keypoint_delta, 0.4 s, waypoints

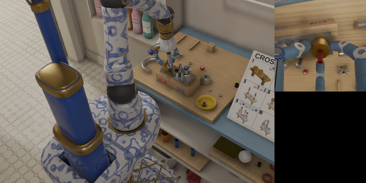R 43 934 1114, 1 100 0, -16 0 99, 41, tips 0 -29 146, 25 15 146, -25 14 146. Base. Camera 1799, -7 70 71, 99 10 0

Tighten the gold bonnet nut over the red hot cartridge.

R501502500546500528451501472t500501500i500500500m500500500 B500500500
